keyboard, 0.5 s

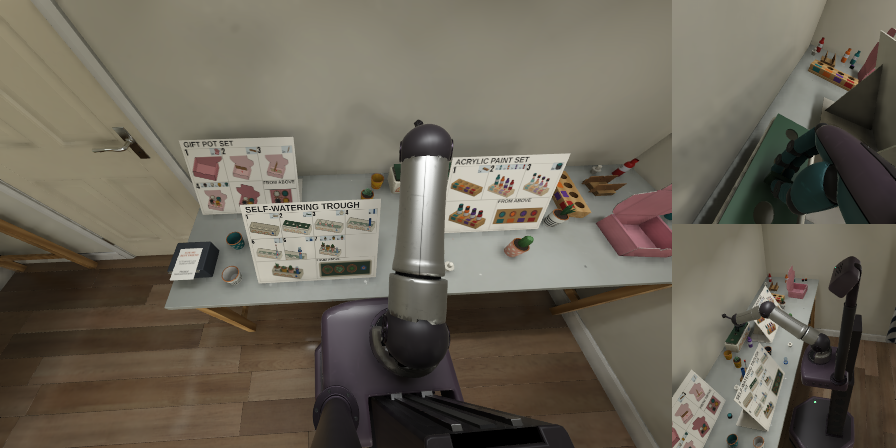R 393 673 733, 0 94 33, 100 -2 5, 2, tips 15 38 124, 24 55 125, 6 55 125, -10 43 56, -22 42 51. Base. Camera 1589, 0 84 55, 100 0 0

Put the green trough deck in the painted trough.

> f10 s3 x2
